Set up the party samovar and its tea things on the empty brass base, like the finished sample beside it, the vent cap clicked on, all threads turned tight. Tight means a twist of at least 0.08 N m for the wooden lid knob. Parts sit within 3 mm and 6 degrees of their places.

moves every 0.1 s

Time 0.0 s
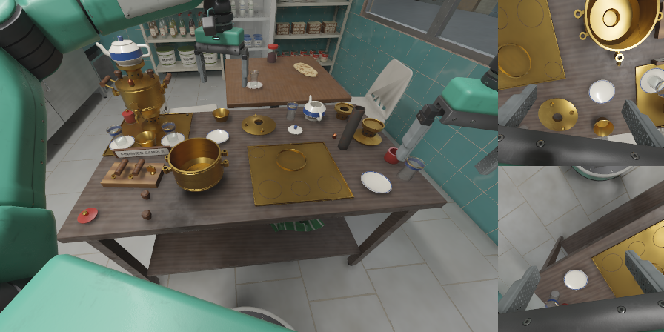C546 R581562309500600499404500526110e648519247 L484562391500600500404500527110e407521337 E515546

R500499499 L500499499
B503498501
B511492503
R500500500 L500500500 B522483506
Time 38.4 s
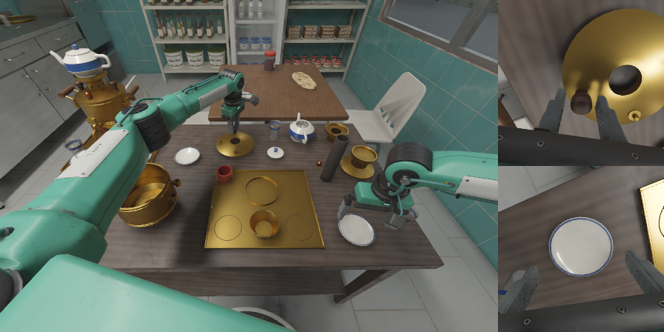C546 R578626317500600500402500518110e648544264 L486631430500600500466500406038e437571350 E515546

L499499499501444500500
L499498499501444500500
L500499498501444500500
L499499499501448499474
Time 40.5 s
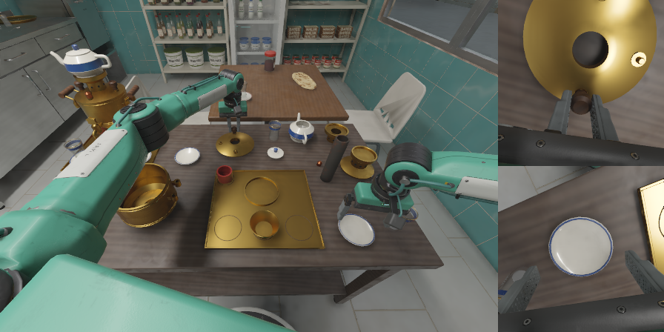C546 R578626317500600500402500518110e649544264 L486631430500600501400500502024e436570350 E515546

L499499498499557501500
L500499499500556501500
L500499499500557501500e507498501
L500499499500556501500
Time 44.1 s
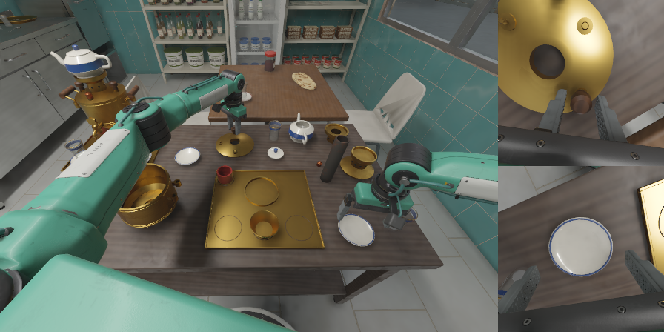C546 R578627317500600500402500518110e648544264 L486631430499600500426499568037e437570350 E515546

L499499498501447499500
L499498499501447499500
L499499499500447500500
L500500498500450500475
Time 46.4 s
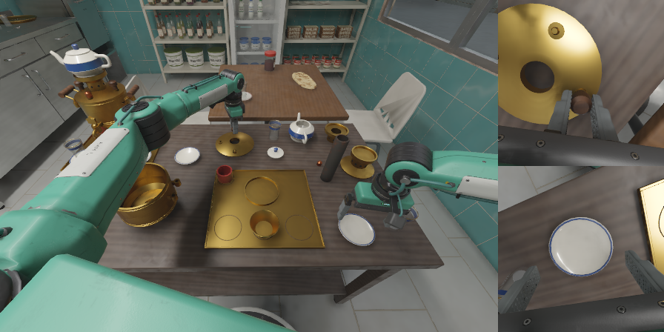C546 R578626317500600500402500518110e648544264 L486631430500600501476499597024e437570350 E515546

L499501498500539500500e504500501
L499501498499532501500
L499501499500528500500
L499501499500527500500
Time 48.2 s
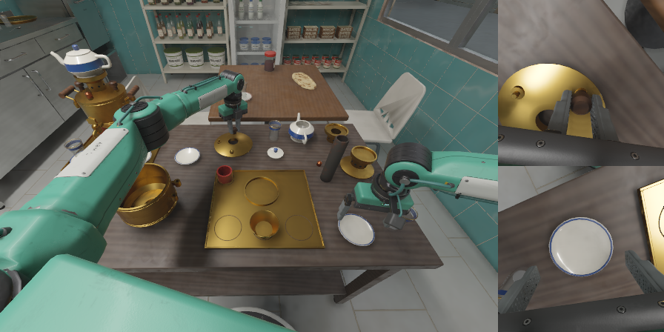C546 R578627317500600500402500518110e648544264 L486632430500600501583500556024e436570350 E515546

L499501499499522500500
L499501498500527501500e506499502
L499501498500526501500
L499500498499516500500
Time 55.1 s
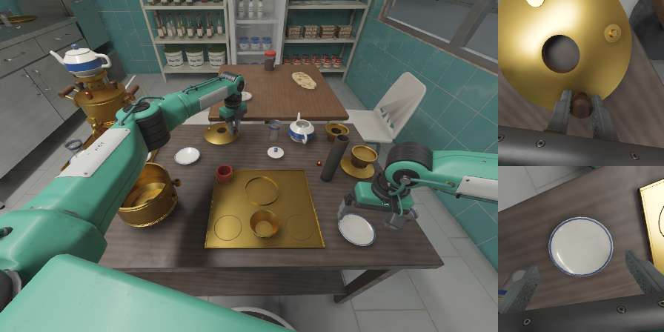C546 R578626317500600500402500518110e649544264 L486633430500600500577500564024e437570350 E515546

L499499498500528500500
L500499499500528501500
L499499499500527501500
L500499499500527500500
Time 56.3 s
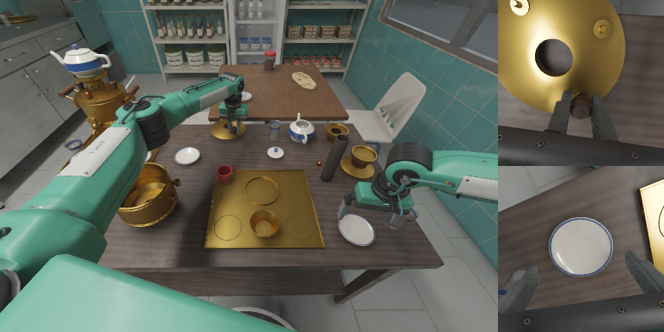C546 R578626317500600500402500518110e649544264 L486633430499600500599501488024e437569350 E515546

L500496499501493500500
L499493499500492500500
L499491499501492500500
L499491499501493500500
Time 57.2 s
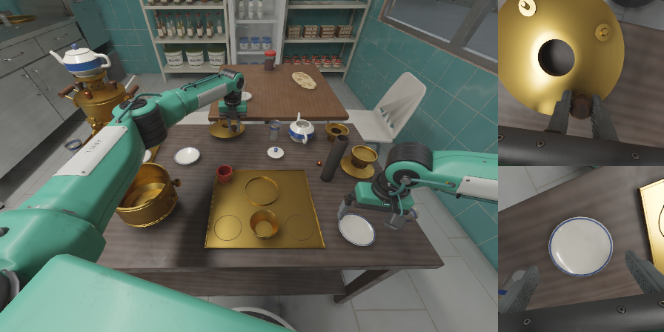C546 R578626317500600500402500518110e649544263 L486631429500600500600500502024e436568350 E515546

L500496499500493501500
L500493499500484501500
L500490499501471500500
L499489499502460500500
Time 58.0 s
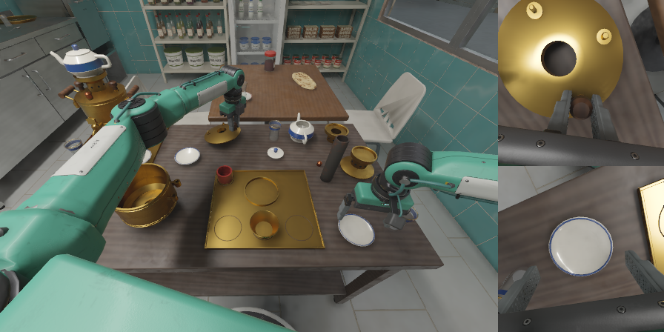C546 R578627317500600500402500518110e648544263 L486628429499600501554499584024e435567350 E515546

L499498498500449500500
L499498498500449500500
L499498498500449500500e505500499
L499499498501450500500
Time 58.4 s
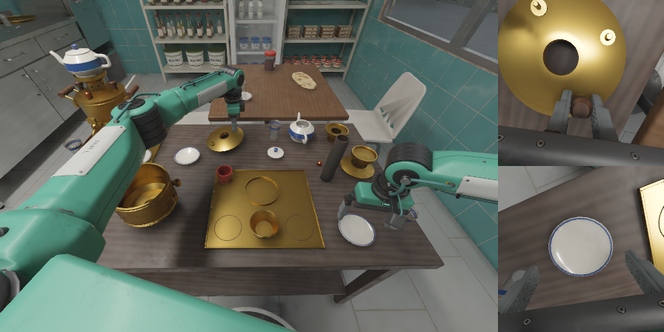C546 R578626317500600500402500518110e648544263 L486628429500600501479499598024e435568350 E515546

L500499498500450500500
L500501497500453500500
L500503498500462500500e506502499
L499506498500474500500
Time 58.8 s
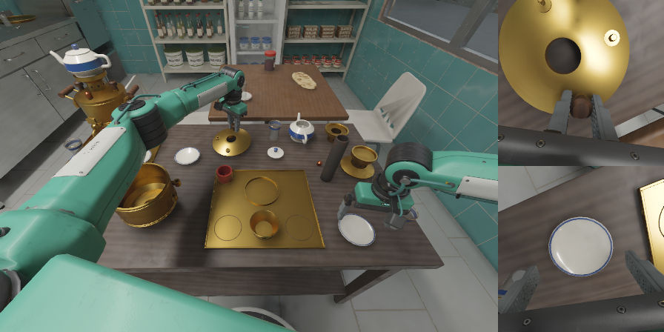C546 R578626317500600500402500518110e648544263 L486629429499600501422499563024e436569350 E515546

L500507498500486500500
L500507498
L500505499
L499504499
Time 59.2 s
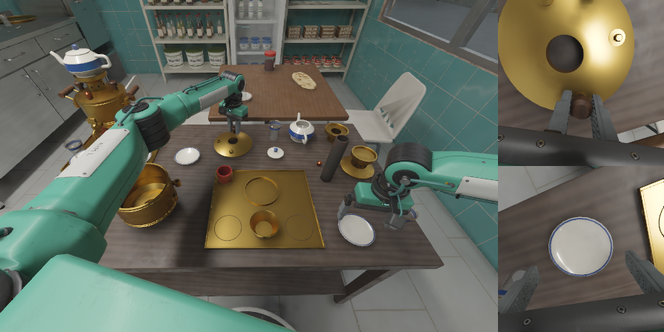C546 R578626317500600500402500518110e648544264 L486633429499600500415499553024e437570350 E515546

L499502499
hold
L499499499501500500500
hold
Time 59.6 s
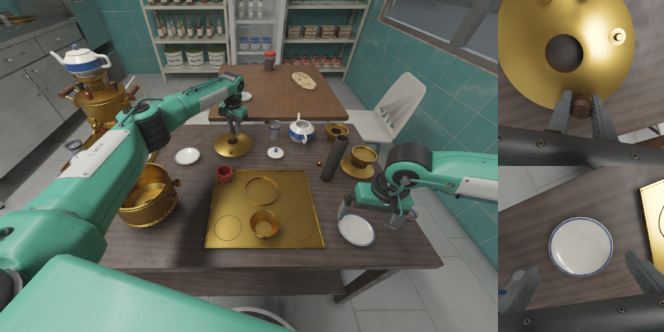C546 R578626317500600500402500518110e648544264 L486633429499600500415500553024e437571350 E515546

hold
L500500499501503500500
L500501499501507501500
L499501499500512501500
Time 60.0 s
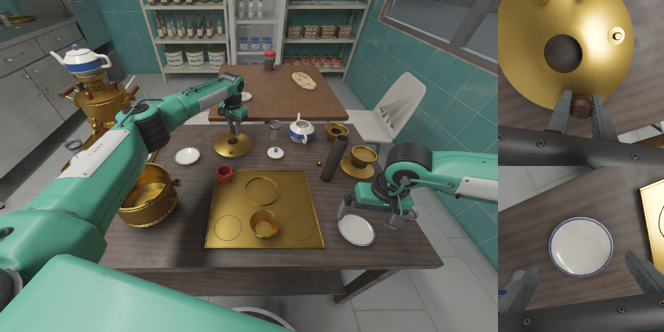C546 R578626317500600500402500518110e649544264 L486633429500600500417499557024e437571350 E515546

L499502499500515500500
L499502498500511500500
hold
hold
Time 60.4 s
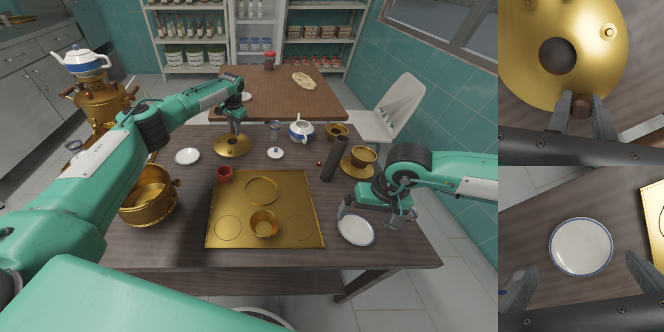C546 R578626317500600500402500518110e648544264 L486633429500600501426499568024e436571350 E515546

L499498499
hold
hold
hold
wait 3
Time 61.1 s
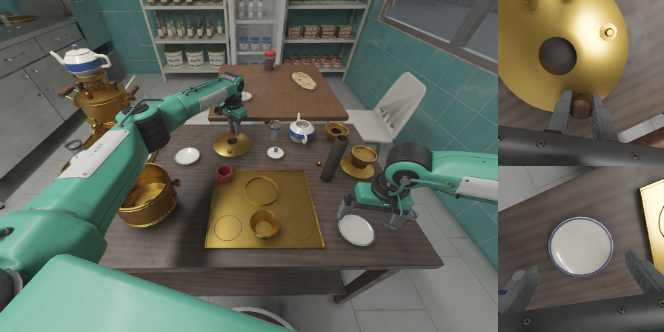C546 R578626317500600500402500518110e648544264 L486633429500600500427499568024e436571349 E515546

hold
L500497498500501500513
L500499498500500500500
L499499499
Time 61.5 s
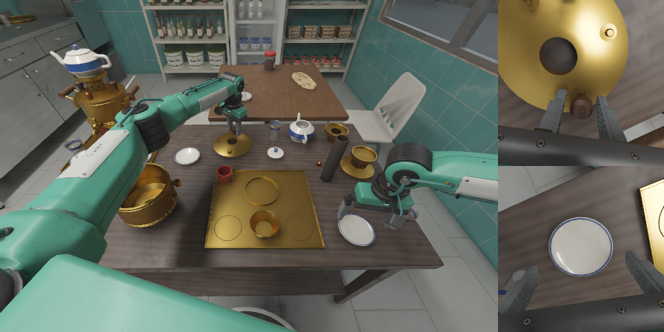C546 R578626317500600500402500518110e649544264 L486633429500600500427499568037e436571350 E515546

R499503499 L499497499
R499508498 L499492498
R499516498 L499480497
R498523498 L500465495500501500500
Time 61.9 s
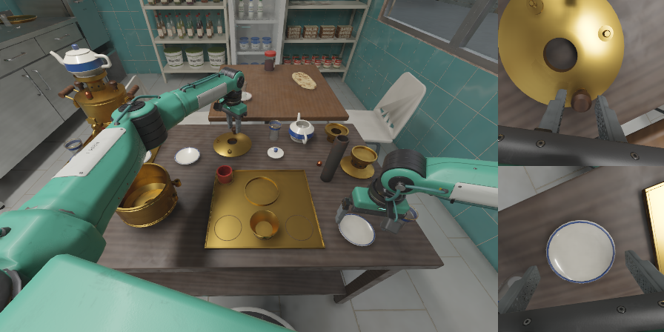C546 R578632317500600499402500518110e648546264 L486627429500600500427499568037e435569350 E515546

R499522498 L501456484500506500500
R500516498 L502455468500512500500
R499509499 L501455458500515500500e463482495
R499503499 L502456453500518500500e466481494
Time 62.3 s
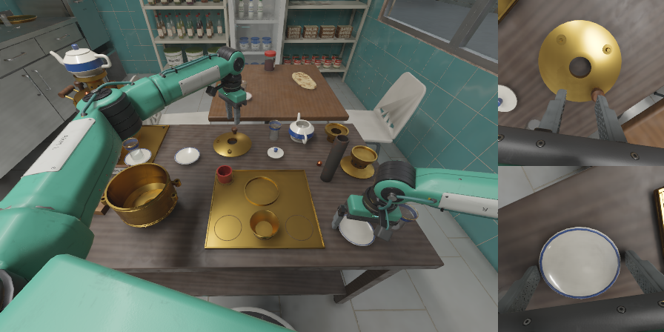C546 R577638316500600499402500518110e648550266 L487608415499600502440498580037e422561349 E515546

L503459451499519500500
L503460451499519500500
L503465456499517500500
L502474463499514500500
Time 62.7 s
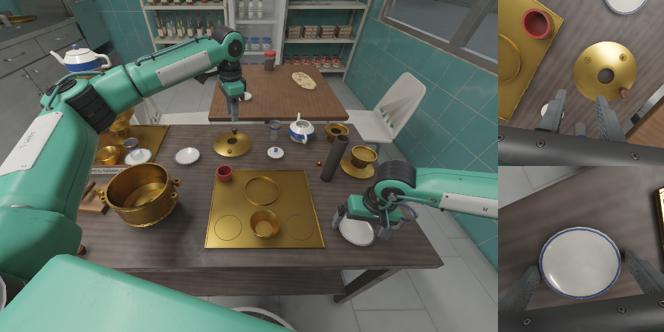C546 R578638317500600500402500518110e648550266 L488592395499600502464498593037e410555346 E515546

L501487475499509500500
L501501488498504500500
L500506496499502500500
L500503498
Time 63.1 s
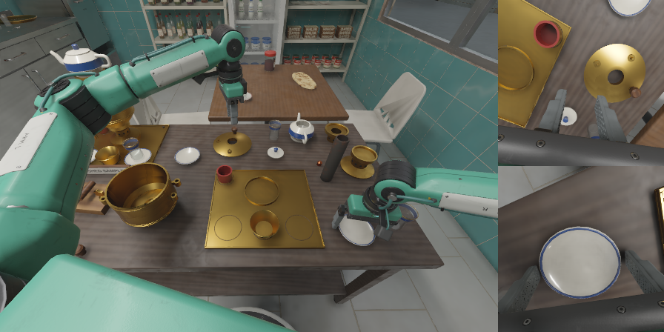C546 R578638317500600500402500518110e648550266 L488592391499600501470499595037e408555345 E515546

hold
hold
R500499499501500500478
hold
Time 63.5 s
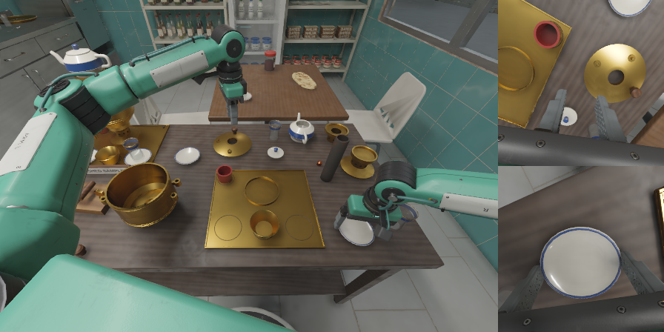C546 R578638317500600500402500518098e648550266 L488591391500600501470499595037e408555345 E515546

R500500499500500500500
hold
hold
hold
R499493499
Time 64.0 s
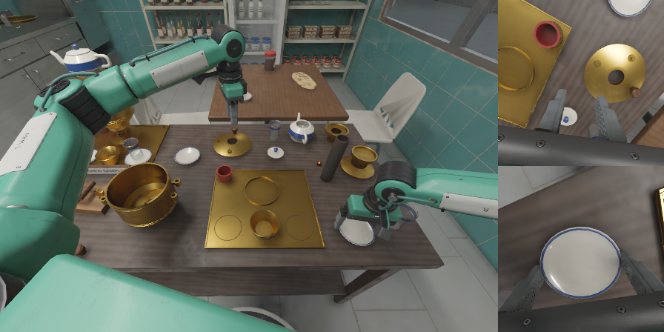C546 R578638317500600500402500518098e648550266 L488591391500600501470499595037e408555345 E515546

R498485499500501500500
R492476500500504500500e497487503
R482473500500508500500e493484510
R464478502500517500500e483488526
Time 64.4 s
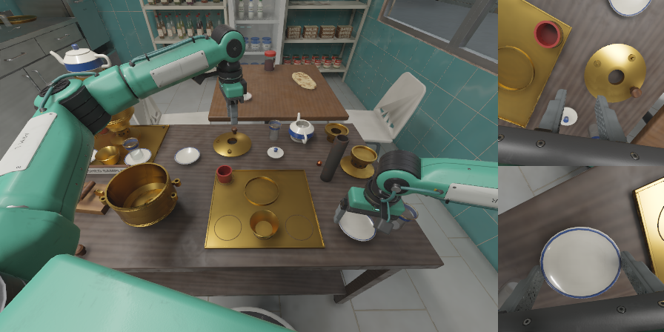C546 R574629317500600500403500524098e647545267 L488591391499600501470499595037e408555345 E515546

R446487503500526501500e470493542
R438493504500530501500e462496548
R438495504500531501500e458498547
R446499502500527501500e462500539
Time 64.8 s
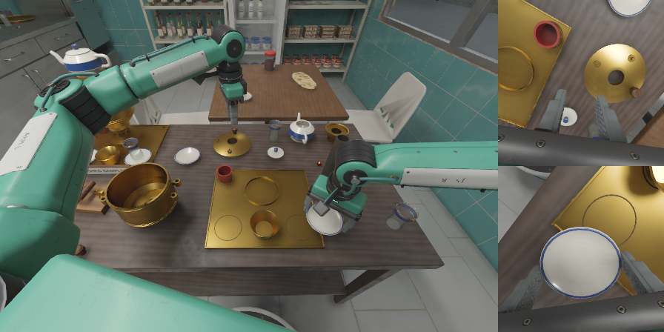C546 R549626319500600500422500563098e631542287 L488592390499600501470499595037e408555345 E515546

R459503501501521500500
R476508500501513500500
R491510500500505501500
R499506500 L501499499
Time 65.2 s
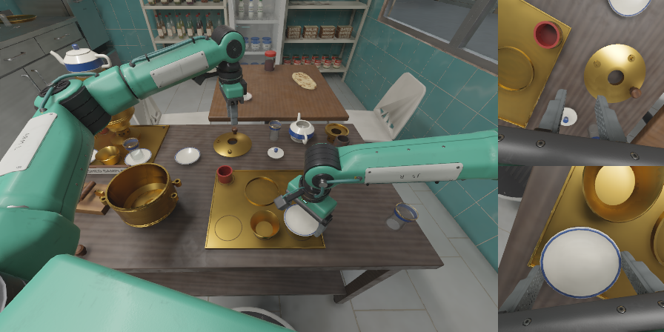C546 R537629319500600500437500577098e622544295 L488592390500600501470499595037e408555345 E515546

hold
hold
hold
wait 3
R501499498
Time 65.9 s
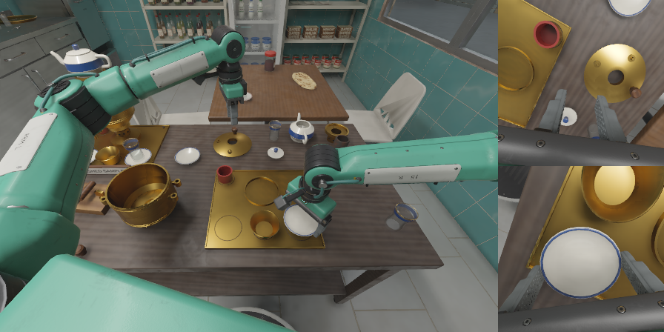C546 R537629319500600500437500577098e622545295 L488592391500600501470499595037e408556345 E515546

hold
hold
hold
R501504499
R501509498501500499500
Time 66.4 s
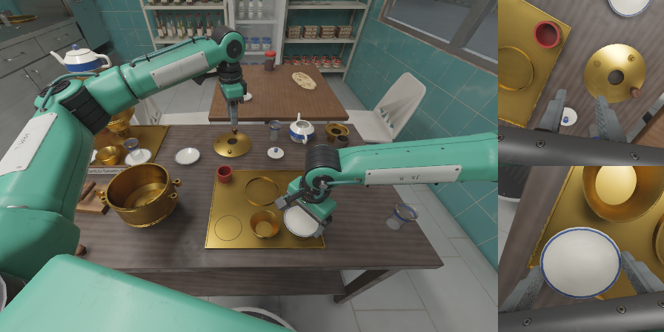C546 R538630319500600500437500577098e622545295 L488592391500600501470499595037e408555345 E515546

R501513497
R501515497
R501512499
R501508499
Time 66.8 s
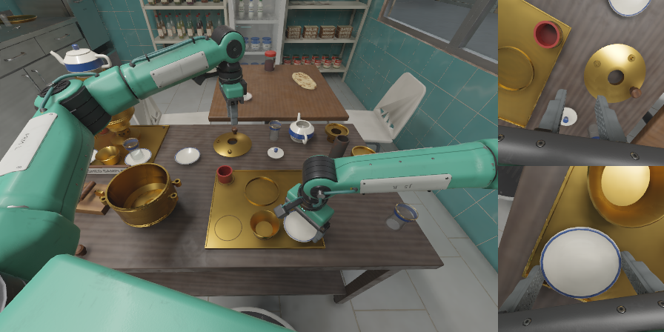C546 R538636319501600500437500577098e622549296 L488592391500600501470499595037e408556345 E515546

R501504499
hold
hold
R500499499
R500498499501500499500
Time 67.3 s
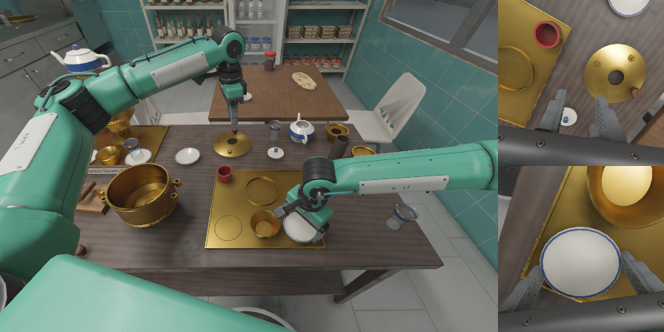C546 R538637319501600500437500577098e622549296 L488592391500600501470499595037e408556345 E515546

R500499499
R500501498
hold
R500501499
hold
R500501499
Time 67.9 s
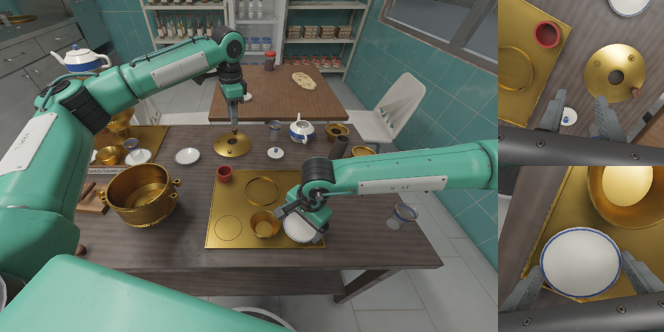C546 R538637319502600500437501577098e621549297 L488592391500600501470499595037e408555345 E515546

R500499499500500500500
hold
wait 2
R500499499500500500512
hold
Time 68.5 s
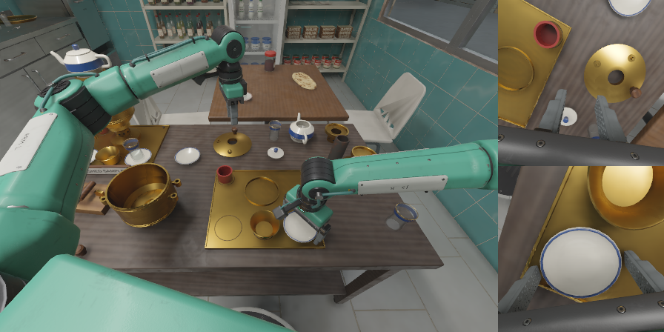C546 R538637319502600500437501577110e621549297 L488592391500600501470499595037e408556345 E515546

hold
hold
L501499499500500500503
R500495499 L505501498500497500500
R501489499501500499500 L511503498500492500500
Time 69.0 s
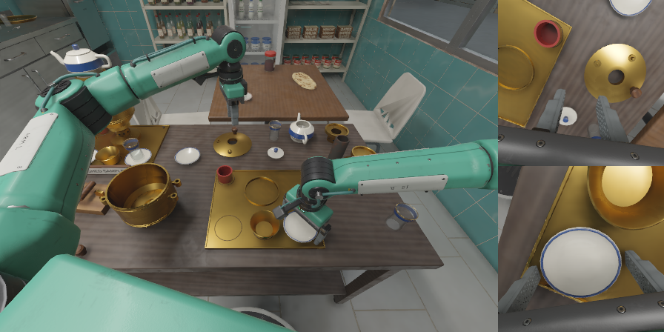C546 R538636319502600500437501577110e621549297 L489592390500600501468499595040e409556345 E515546

R503478499501501499500 L523506498500484500500
R507467499500502500495 L536510497500476500500
R520464499500506501500 L548514496500469500500
R536466499500510501495 L556517495500464500500e548505510
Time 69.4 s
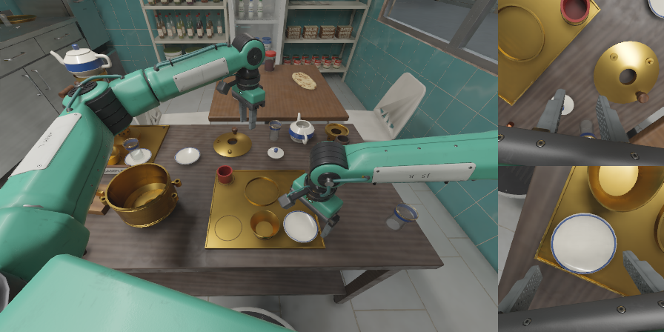C546 R542624319502600501440500580105e626542292 L503597390499600500438500579040e421558348 E515546

R549473500500514501500 L559518495500461500500
R557480500500516500494e537492456 L559517495501460500500
R559485501500517500500e535496454 L558517495501460500500
R559485501500517500494e532500453 L557518495501460500500
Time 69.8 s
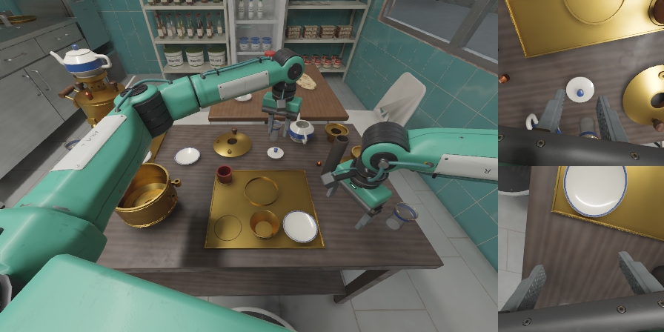C546 R565615319501600501461500592093e642538272 L529605388499600499404499530040e444560350 E515546

R559485500500517500500e527501454 L557518496501461499500
R559485500500517500492e524504455 L558518496501461499500
R559485501500517500500e519505459 L557517496501461499500
R557486501500517500500e516504461 L555518496501462499500
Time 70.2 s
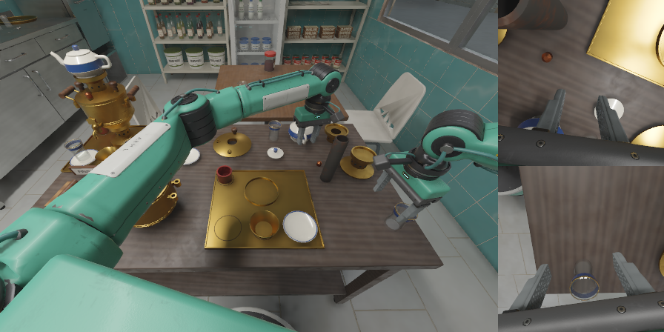C546 R592609320501600500486500599079e653539252 L554613386499600499404499471040e470564346 E515546

R546495501500514500500e510506473 L544521497501469500500
R530507500500509500500e506508485 L529524498501479500500
R515512501500505499500 L514522499500488499500
R505512501 L504516500500495499500
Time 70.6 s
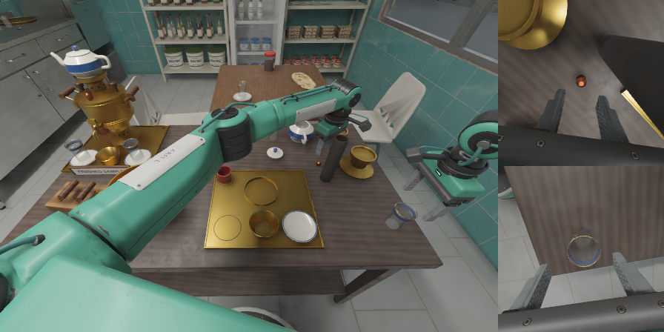C546 R606610320500600500501500600079e656542243 L569623385499600499420499440040e488567338 E515546

R500507500 L499508500
R499502499
hold
hold
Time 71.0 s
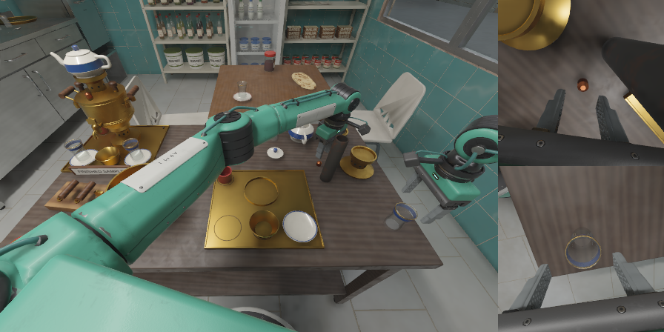C546 R607613320501600500501500600079e656543243 L569626385499600499421499439040e489569337 E515546

hold
hold
R498498500 L498499499
R497498500
L498499499
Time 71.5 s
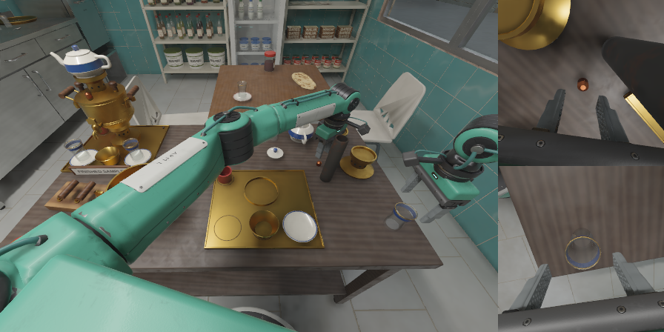C546 R607612320501600500501500600079e656543243 L569626385500600499421499439040e489569337 E515546

L498499499
hold
hold
L498504498
L498511497501500499500
